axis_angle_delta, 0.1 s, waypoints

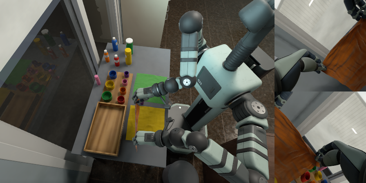R 495 -56 266, 32 -12 -94, 88 -33 35, 0, tips 13 38 103, 17 50 106, 3 46 104, -11 42 102. L 565 115 263, 30 -16 -94, -84 41 -34, 0, tips 12 -34 106, 16 -44 106, 2 -42 107, -10 -38 103. Base. Camera 636 259 971, -20 -46 -87, -92 38 1

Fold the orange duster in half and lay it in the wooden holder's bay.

right position: 0.0 0.0 0.0; thumb: 0.2 1.4 -0.6; index: -0.1 -1.4 -0.5; middle: 0.0 -0.4 -0.2; ring: 0.0 0.2 0.0
left position: -0.1 0.0 0.1; rotation: -0.42 0.62 0.67 0.5; gripper: 0.1; thumb: 0.3 -2.7 -1.0; index: 0.1 1.6 -0.6; middle: 0.2 1.0 -0.5; ring: 0.0 0.0 0.0
base: 1.6 0.5 -2.0
